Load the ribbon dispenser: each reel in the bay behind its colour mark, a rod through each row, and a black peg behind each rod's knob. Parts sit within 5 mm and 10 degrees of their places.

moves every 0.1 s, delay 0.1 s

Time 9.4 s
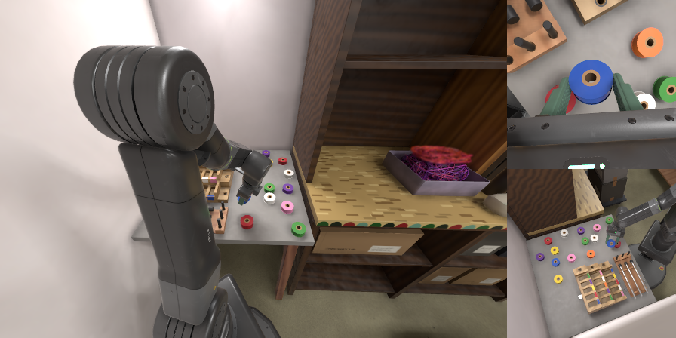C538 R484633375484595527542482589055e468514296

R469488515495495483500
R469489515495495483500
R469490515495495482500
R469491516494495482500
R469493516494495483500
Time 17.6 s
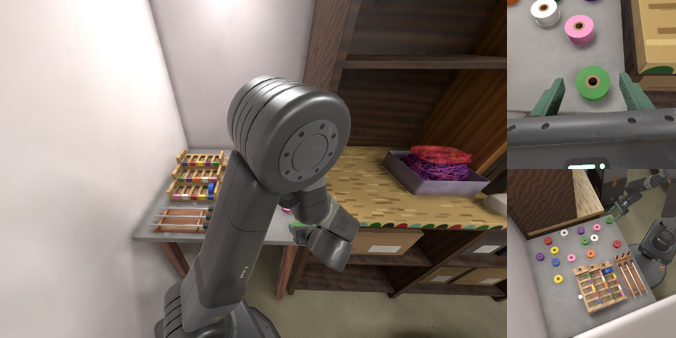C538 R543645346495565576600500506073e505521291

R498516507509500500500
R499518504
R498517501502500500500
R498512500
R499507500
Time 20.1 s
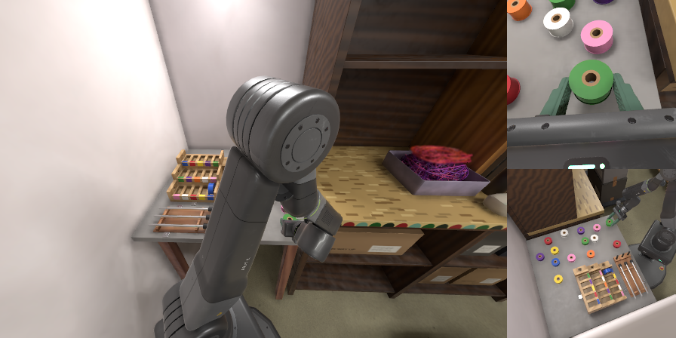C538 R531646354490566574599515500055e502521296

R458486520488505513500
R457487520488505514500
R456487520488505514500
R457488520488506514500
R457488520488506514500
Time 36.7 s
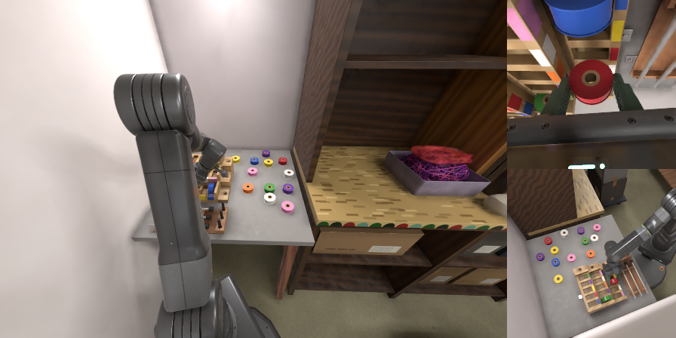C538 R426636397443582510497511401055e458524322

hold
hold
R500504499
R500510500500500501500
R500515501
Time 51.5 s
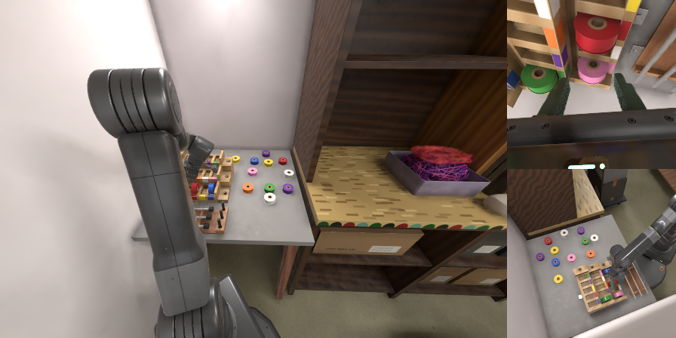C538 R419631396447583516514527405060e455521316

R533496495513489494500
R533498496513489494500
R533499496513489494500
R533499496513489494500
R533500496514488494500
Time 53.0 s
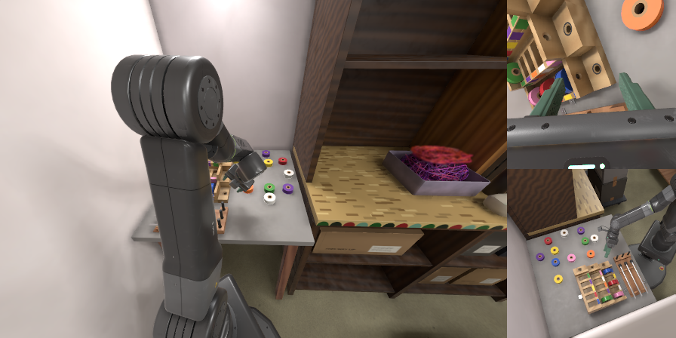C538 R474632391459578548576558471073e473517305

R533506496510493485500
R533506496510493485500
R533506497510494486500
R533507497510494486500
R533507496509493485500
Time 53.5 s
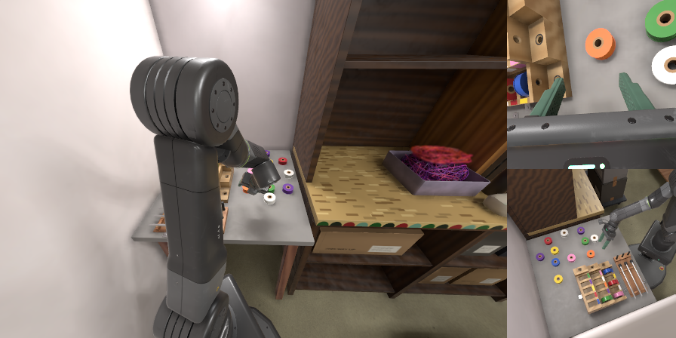C538 R495636389474576559593537494073e479518306

R532507497509493485500
R532508497510494485500
R531509497510494486500
R527510497509494487500
R521510498507495489500
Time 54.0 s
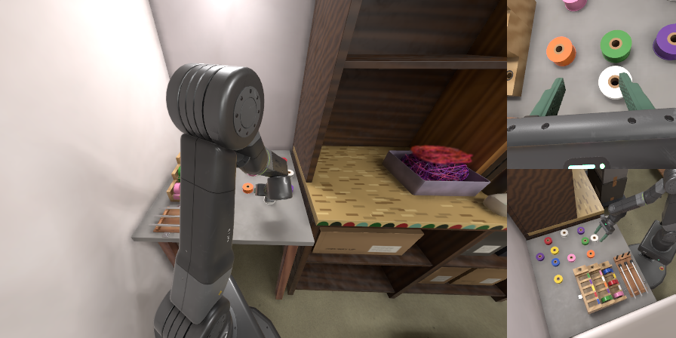C538 R511640388485571569599513508073e486520308

R512507498505496492500
R505504499
hold
hold
hold
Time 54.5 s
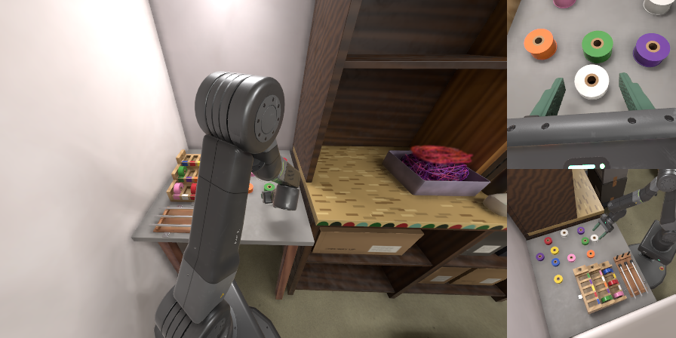C538 R518644388489567573599500515073e493522310

hold
hold
R498500500
hold
R499500500
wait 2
R498502502503500500500
R498505506506500500500
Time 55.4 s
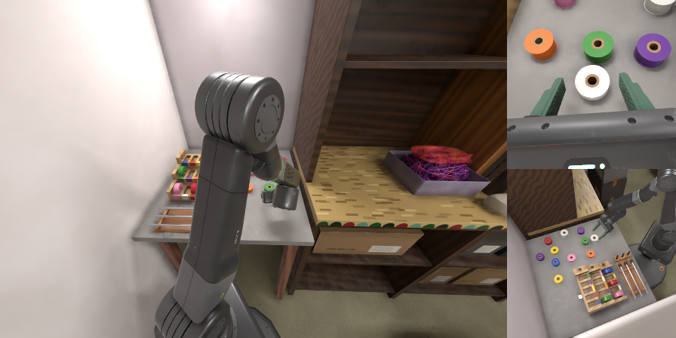C538 R517644388489567574599500515073e493523311

R498510507507500501500
R498515507508500501500
R499518504506500501500
R500517501
R499512499501500500500
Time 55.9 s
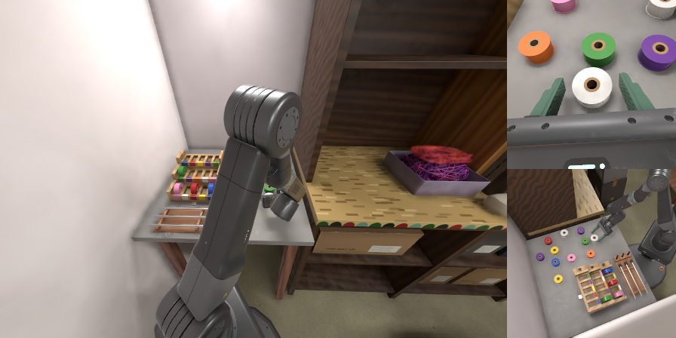C538 R517651391488558581599500514073e502528317

R499506499
R499502499
hold
R499500499500500500480
hold
hold
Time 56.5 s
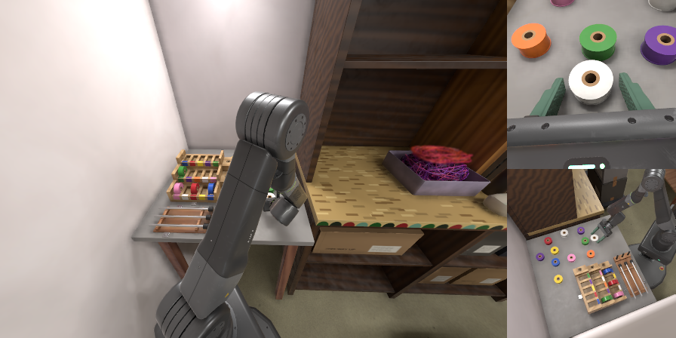C538 R517655391488557581599500514073e505531319

R499499500
hold
hold
R499500500500499500495
hold
hold
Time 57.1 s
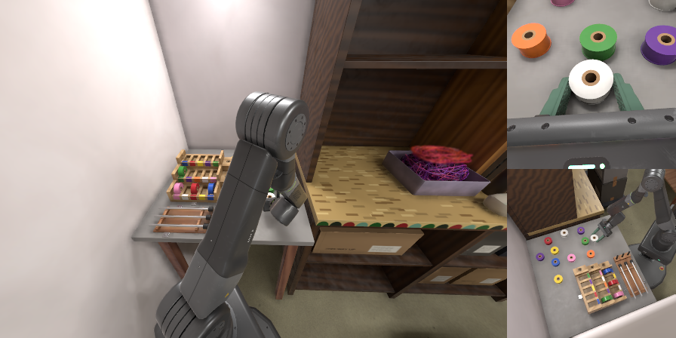C538 R517655391488557581599500515056e505531320

R498495499499501501500
R496489499498502502500
R488484500495503506500
R481481500491505510500
R474481500489506512500
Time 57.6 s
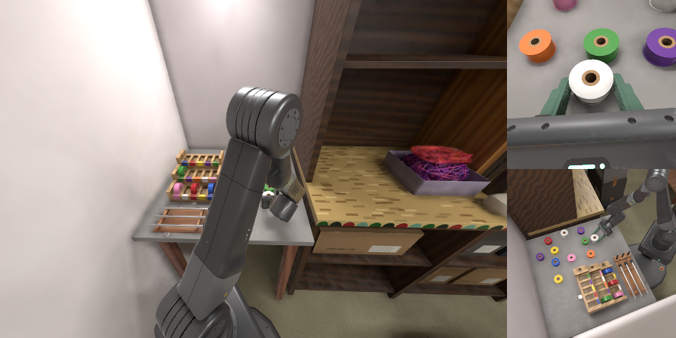C538 R514651391487560579599506512056e500528317

R471482500489507513500
R469484501489507514500
R469486501488507514500
R468487501488507514500
R467487501488507514500
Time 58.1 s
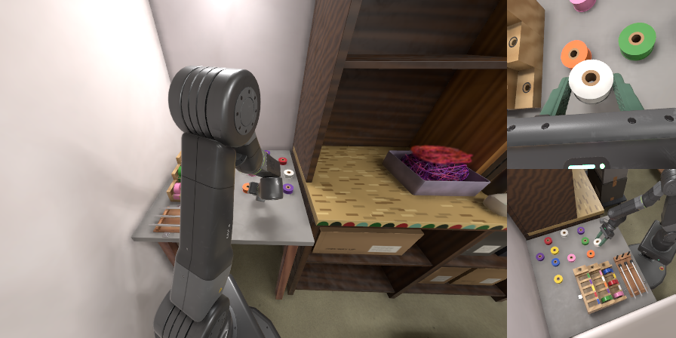C538 R499642392479572567595531496056e483520310

R467487500488507514500
R467487500489507514500
R466488500489508514500
R466488500488508514500
R466489501488508513500
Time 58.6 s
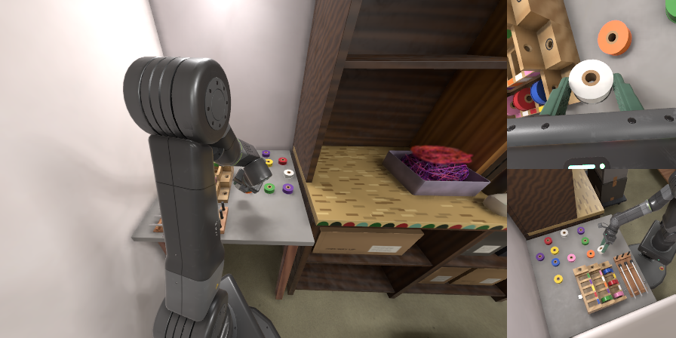C538 R481635392468578554582551475056e474517306

R466490501488509512500
R466490501488510510500
R466490501487510509500
R467491501487511508500
R467492500487512508500
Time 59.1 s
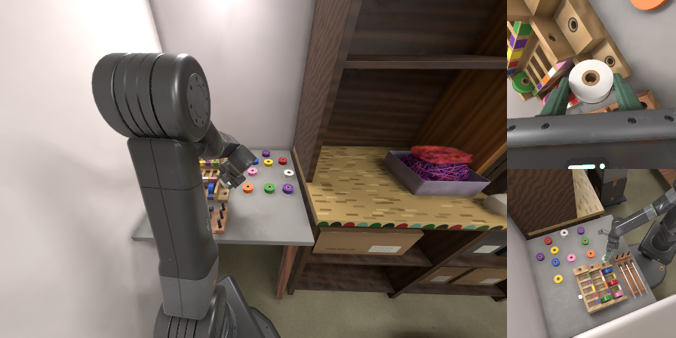C538 R463629393460582541564557449056e468516304

R466493501487512508500
R466494501487512507500
R466494502487512507500
R466495501487511507500
R466497501487511508500
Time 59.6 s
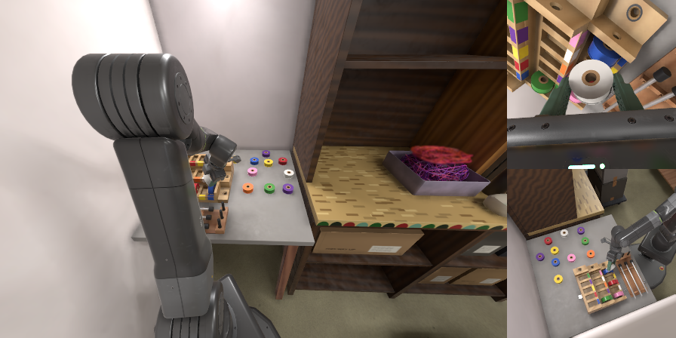C538 R443626394456585528540547421056e461517306

R466499501486512508500
R467501502486512507500
R467504503487512507500
R469510503487512508500
R473515503487511507500
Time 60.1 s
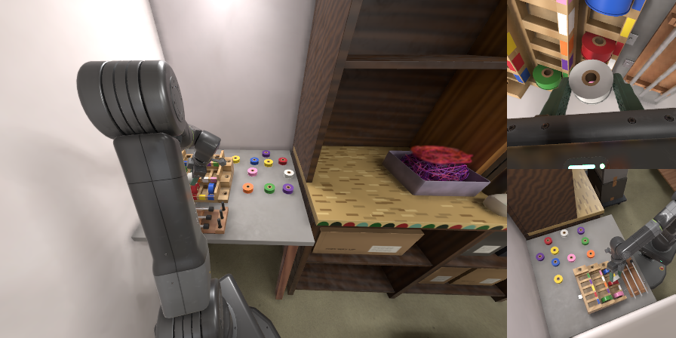C538 R426626396450585518517530406056e457519311

R480519502488510506500
R487518501491509506500
R494513500494506504500
R499506500497502502500
R500502499
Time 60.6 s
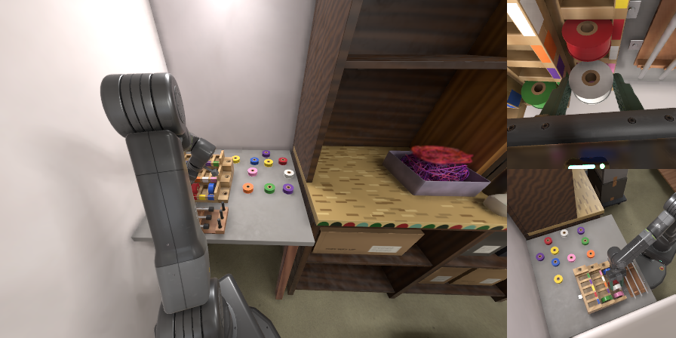C538 R416636397443582510498511401056e453524322

R500499498500500500500
hold
R500499499
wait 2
R501499498
hold
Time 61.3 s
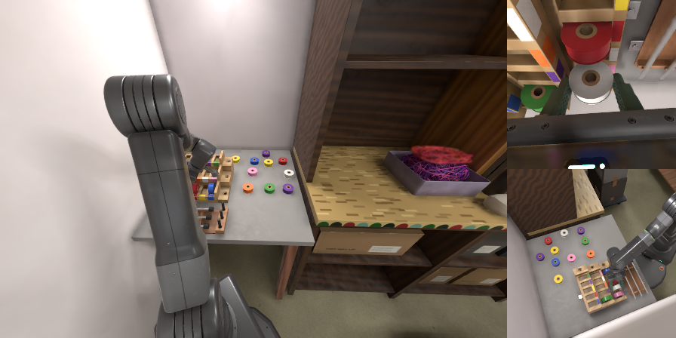C538 R416636397443582510498510401056e453524322

R501499499
hold
hold
hold
R500504499
R500510500
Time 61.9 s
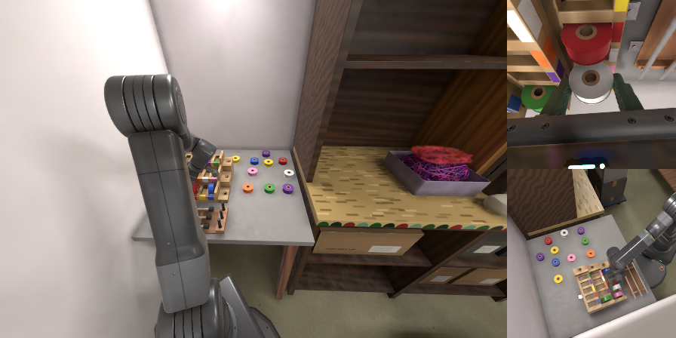C538 R416636397443582510498510401056e454524322

R500515500
R501517501500501500500
R501513500
R500507499500500500510
R500502499500500500504
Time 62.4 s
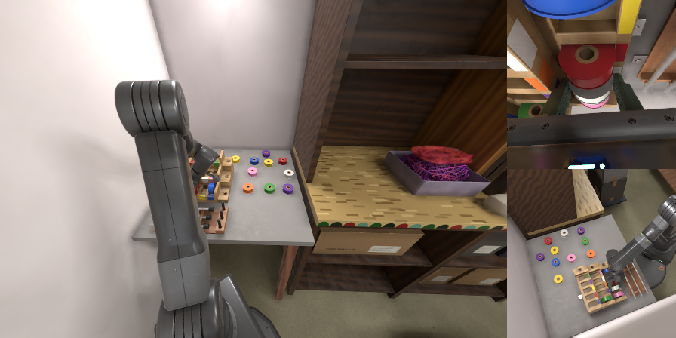C538 R417644398443582510497510401056e453527327

hold
hold
R500499501501500500500
hold
R500499499
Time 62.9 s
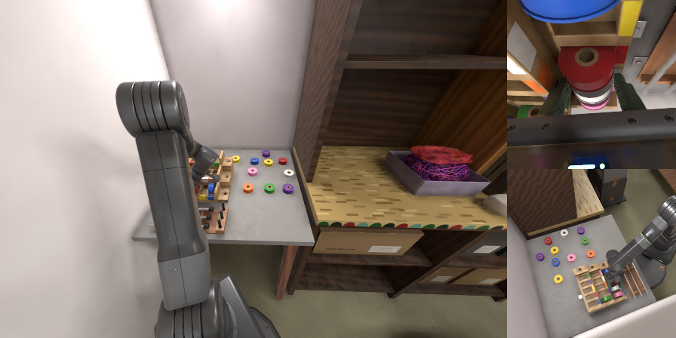C538 R417644398443582510497510401059e453527328

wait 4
R502492498
R505484497501500500500
R510477496503498499500
R515474496506494497500
R521477498510491495500
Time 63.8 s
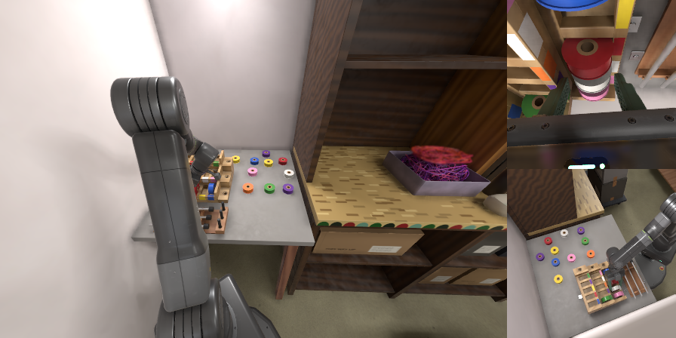C538 R419638397443582511498512401060e454525323

R526483499513490494500
R530489500514489493500
R531492501515488493513
R532495501514488493500
R533497501514489493500
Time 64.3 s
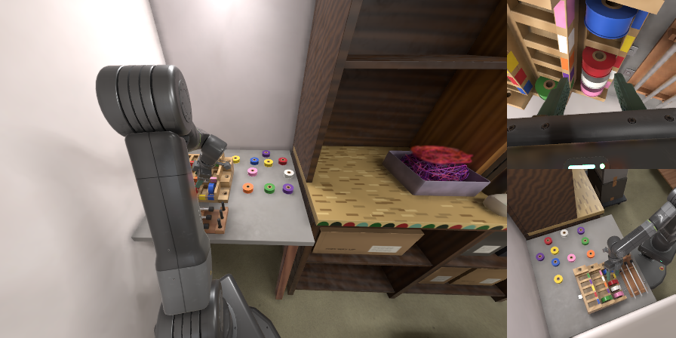C538 R433630398450584520520534408060e459520314

R532498502514489494500
R532499502514489494500
R532500502514489493500
R532501501514488493500
R532501502514488493500
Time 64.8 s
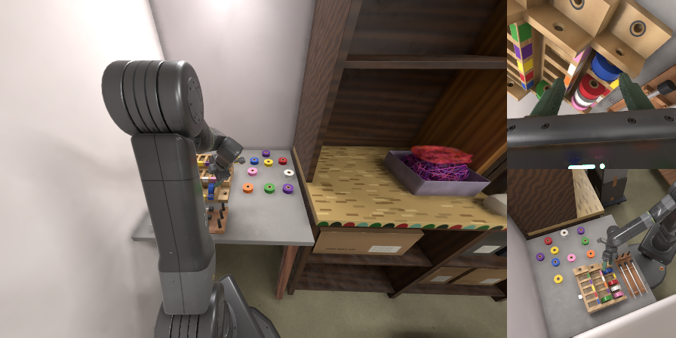C538 R451629399454583532544553427073e465518311

R532502502514489493500
R531503502514489493500
R531503502514489492500
R532503502513489490500
R532504502512490488500
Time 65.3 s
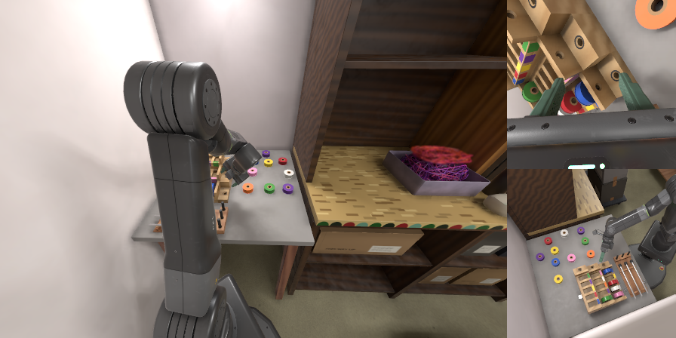C538 R471631401457578545567561457073e473519311

R532505502511491487500
R532506502510492486500
R532506502510492485500
R532506502510492485500
R532506502510493485500
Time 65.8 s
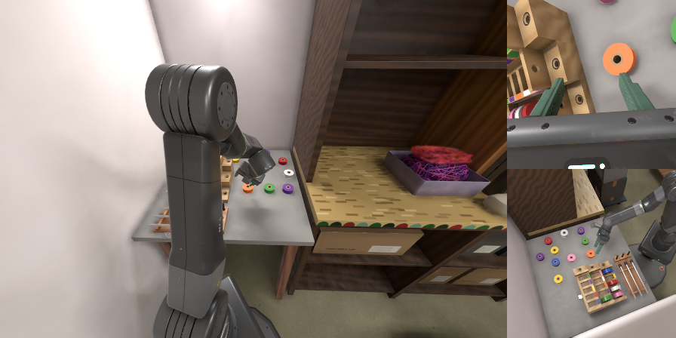C538 R487634402468578554584550479073e477520313

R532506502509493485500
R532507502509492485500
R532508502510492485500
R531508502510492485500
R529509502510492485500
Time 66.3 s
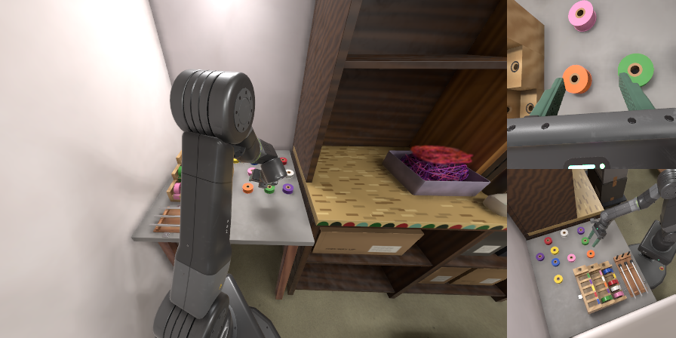C538 R505638404480574564597526500073e484522315

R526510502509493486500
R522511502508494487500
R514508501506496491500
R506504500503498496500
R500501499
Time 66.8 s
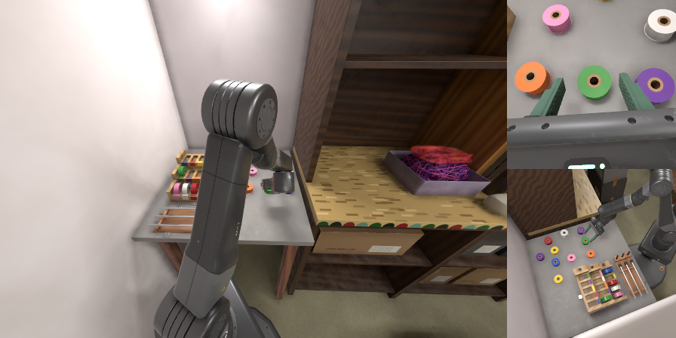C538 R518644405489567573599501514073e492526319

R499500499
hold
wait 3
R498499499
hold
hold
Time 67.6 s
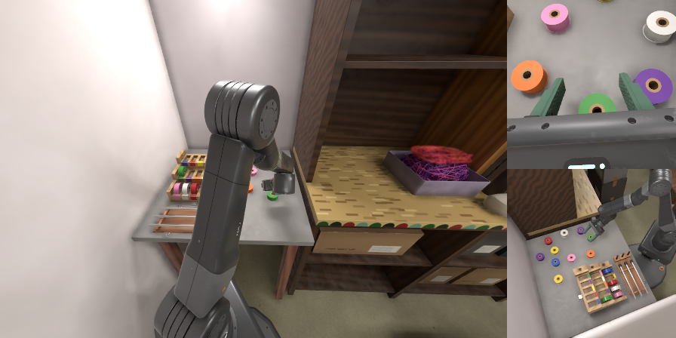C538 R519644405489567574599500515073e493526319

R499500500
hold
R500500499
R501500493502500500500
R503502487504500500500
R505508482507500501500
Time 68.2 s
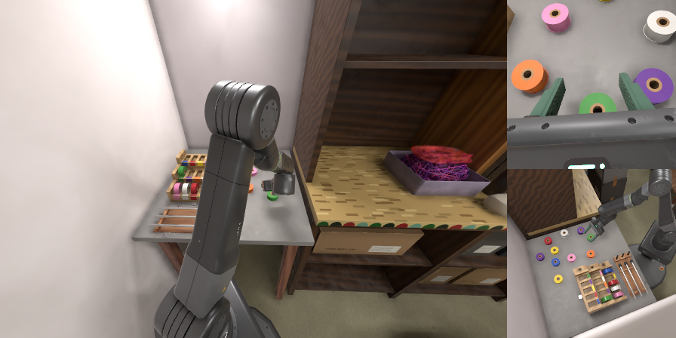C538 R519644403489565575599500515073e495526318

R505514480508500501500
R504518486506500501500
R501519494504500500500
R500515498
R499508499
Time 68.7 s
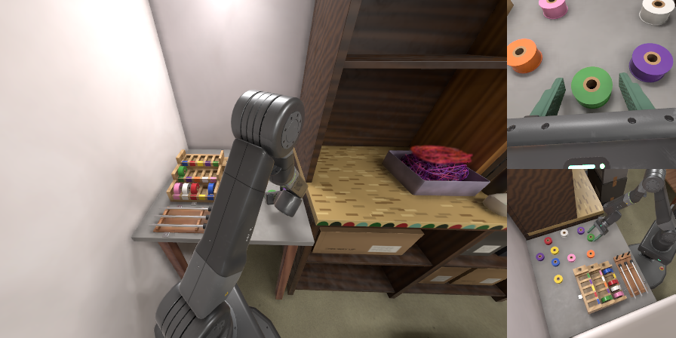C538 R521652397488558581599500514073e504531321

R499503499
hold
hold
R500499500500500500480
hold
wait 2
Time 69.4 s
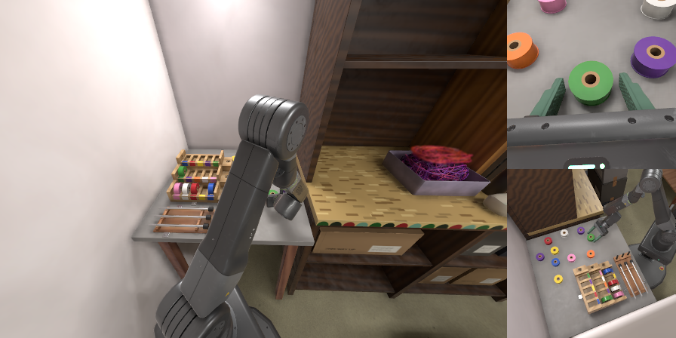C538 R521655397488557581599500514073e506533322

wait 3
R499500499500500500495
hold
hold
R498494500499498499500
R495488502498496498500
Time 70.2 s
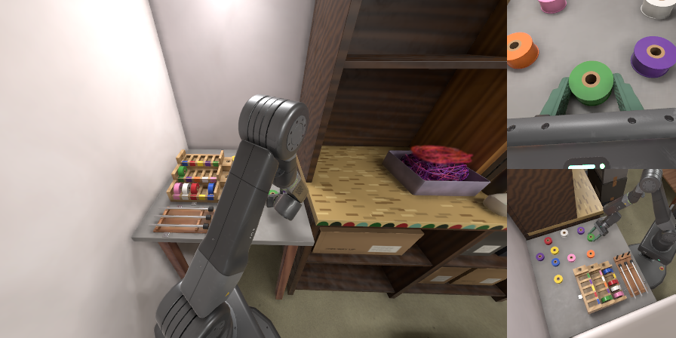C538 R521654397488557581599500515055e506533322

R488481505496492495500
R482477508494488492500
R478476510493486491500
R476477511492486491500
R475479512492485490500
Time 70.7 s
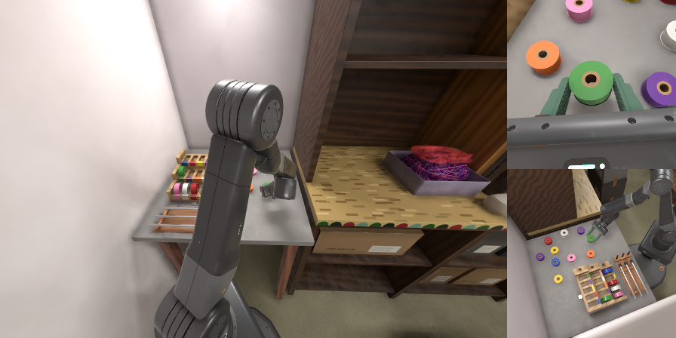C538 R513644401480567572593491534055e494526318

R474480512493485490500
R474481513493485490500
R474482512492485490500
R474482512492485491500
R474482512493485491500
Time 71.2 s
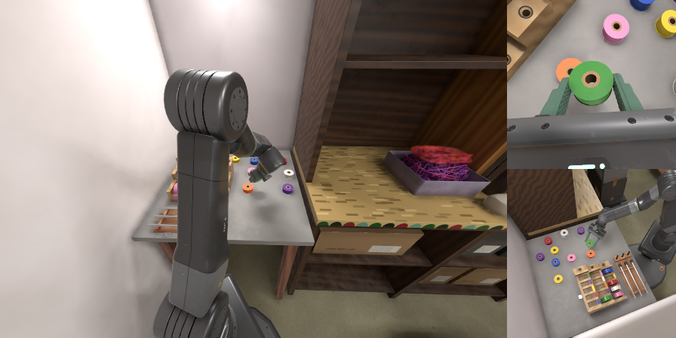C538 R499633408476581554577482561055e480522316

R475483513493485490500
R474483513493485490500
R474483513492485491500
R474484512492486491500
R474485513492488489500
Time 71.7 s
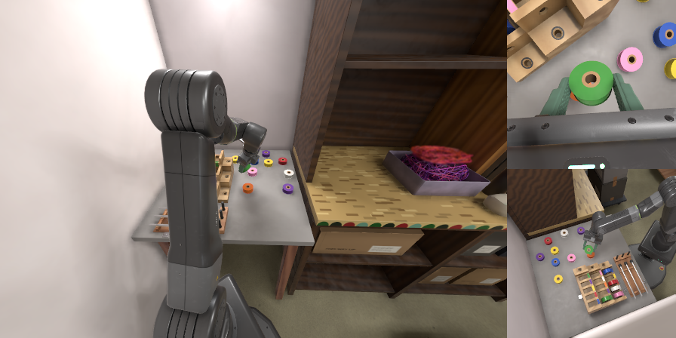C538 R485624415479591534552481583055e472522319

R474484513493489487500
R475484514493491485500
R476486514493493484500
R475487515493494484500
R475487514492494484500
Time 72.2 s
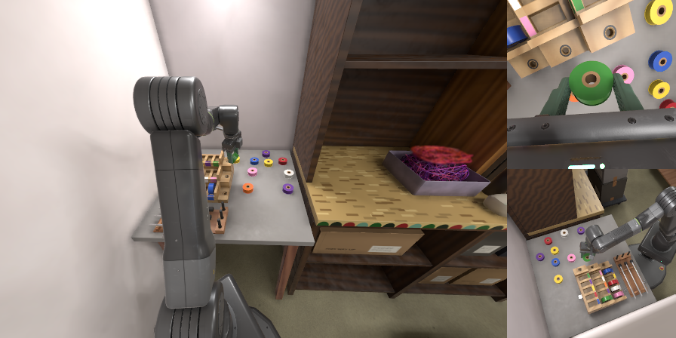C538 R472616423500598518532483593055e462525325

R475487514493494483500
R475489515493494483500
R475491515493494483500
R475494515493494483500
R475499515493494484500
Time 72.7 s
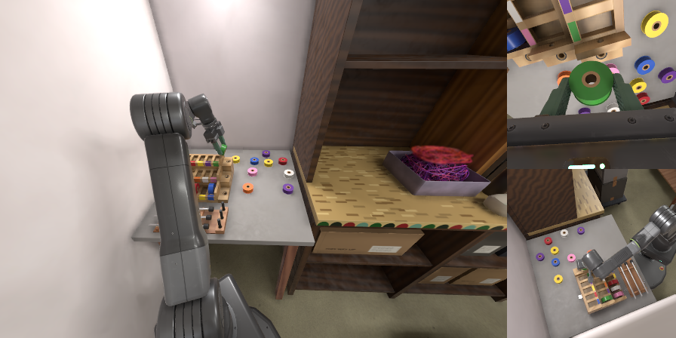C538 R458610432530595506516489598055e449535338

R477506514493494484500
R483513511493494484500
R490517506494495486500
R496514502496497491500
R499507500498498496500
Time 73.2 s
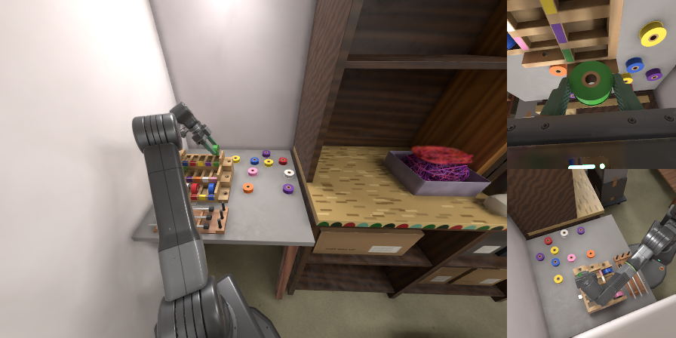C538 R449616438556583498504499600055e436550350

hold
hold
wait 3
R501499498
hold
hold
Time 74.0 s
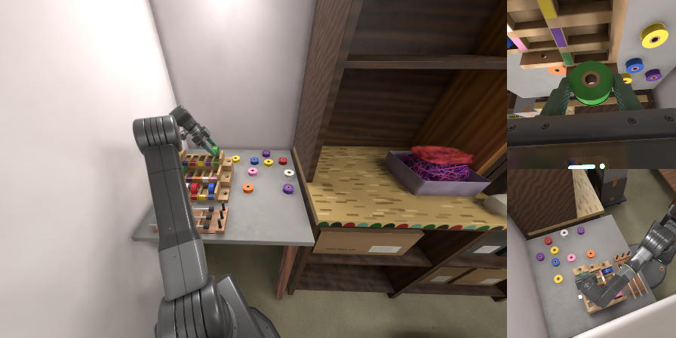C538 R449617439557582498503500600055e435552352

R500499499
hold
R500500499
R500504499
R500510499
R500515499
R500517498
R500513498
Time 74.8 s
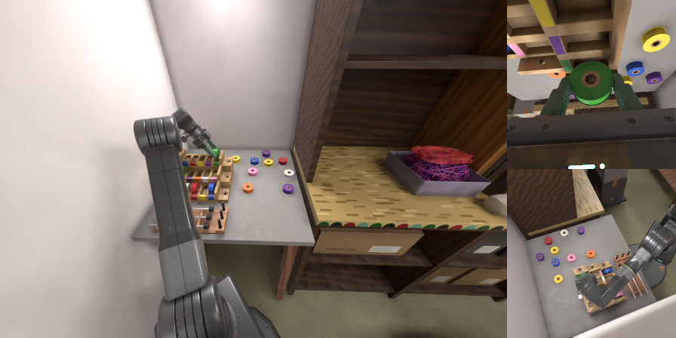C538 R449622439557582498503500600055e434553352

R500507499500500500510
R500502499500500500504
hold
hold
hold
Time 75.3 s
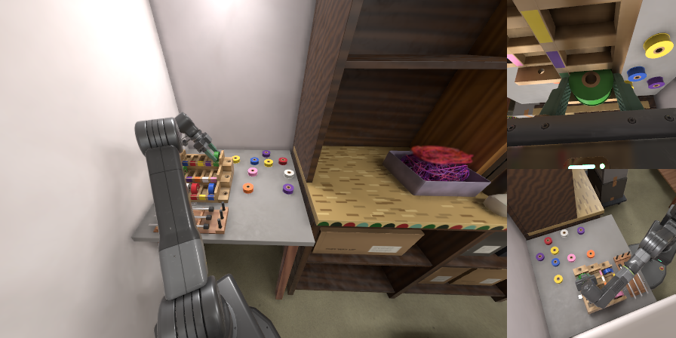C538 R449626439557582498503500600059e434554353

hold
hold
R498493499
R497487498501500500500
R500481496502502502500
R506479493504505505500
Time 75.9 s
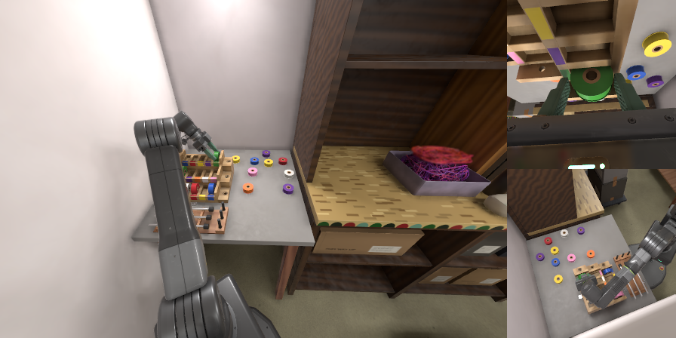C538 R448622439557582499503499600059e435552352

R517485490507508508500
R527495486510510510500
R533502485511512510500
R533505485511512511513
R533506486511512511500
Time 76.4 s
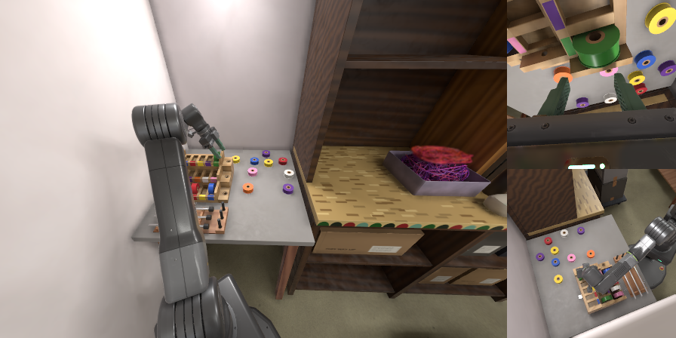C538 R459618434545589503520487597059e444541344

R533506486511512511500
R532507486510511511500
R532507486510511511500
R533507487511512511500
R533507487511512511500
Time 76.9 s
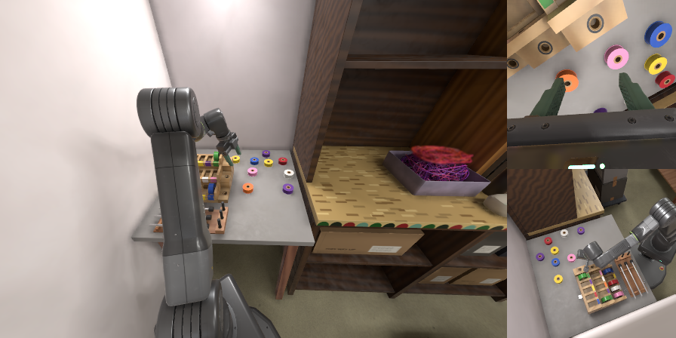C538 R477623427526595514544475586072e457531334

R532507487511511511500
R532508487511511511500
R533508487510512511500
R533508487510512510500
R533508487511512510500
